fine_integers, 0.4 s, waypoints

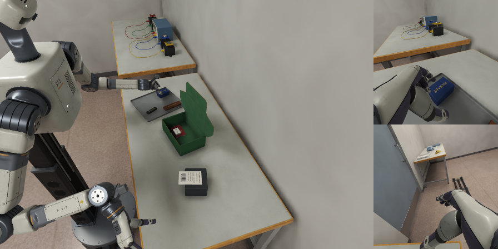R 439 -494 1046, 77 -7 -64, -9 -100 0, 96, tips 15 -12 123, 21 106 124, 4 106 125, -13 107 122, -28 104 102. L 467 600 892, 53 19 -82, 17 -98 -12, 50, tips 15 -2 124, 15 -91 125, 6 -44 74, -10 -41 66, -21 -39 60. Base. Camera 529 -755 1807, 7 72 -69, 99 -10 0
43866,-49439,104582,28093,-1230,13164,9600,1499,-1205,12306,2110,10566,12423,395,10635,12532,-1254,10672,12162,-2815,10438,10221,46717,59999,89227,-28461,-1861,-8492,5039,1528,-177,12443,1476,-9077,12518,583,-4354,7433,-976,-4067,6629,-2134,-3861,5998,0,0,0

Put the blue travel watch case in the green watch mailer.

43887,-49452,104509,28100,-1238,13157,9600,1492,-1200,12307,2112,10562,12425,393,10631,12533,-1256,10666,12164,-2815,10434,10224,47847,64764,87264,-28138,-8354,-6744,5032,1525,-187,12445,1480,-9095,12517,581,-4355,7443,-979,-4073,6632,-2111,-3859,6007,2,-17,3
